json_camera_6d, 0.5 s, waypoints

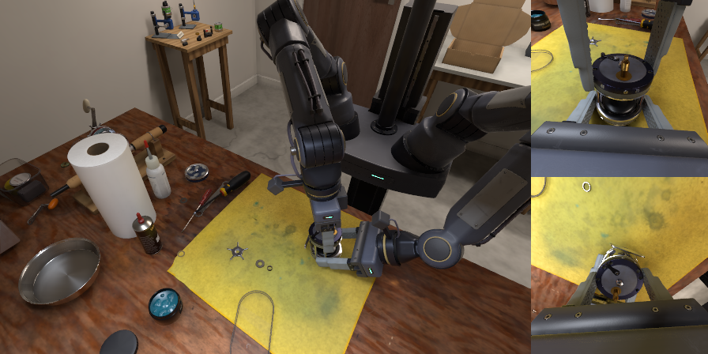R 127 119 632, 17 77 61, -3 -62 78, 69. L 139 160 664, -79 14 59, 40 -62 68, 69. Base. Camera 594, 0 -73 -69
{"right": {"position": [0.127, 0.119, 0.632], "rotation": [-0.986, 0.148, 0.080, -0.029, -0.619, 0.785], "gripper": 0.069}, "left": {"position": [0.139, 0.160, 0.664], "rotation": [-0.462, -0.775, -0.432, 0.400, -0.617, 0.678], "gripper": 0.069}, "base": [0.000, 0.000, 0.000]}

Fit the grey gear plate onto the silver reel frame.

{"right": {"position": [0.129, 0.131, 0.642], "rotation": [-0.986, 0.146, 0.079, -0.029, -0.621, 0.783], "gripper": 0.060}, "left": {"position": [0.139, 0.159, 0.663], "rotation": [-0.461, -0.776, -0.431, 0.400, -0.615, 0.679], "gripper": 0.059}, "base": [0.000, 0.000, 0.000]}
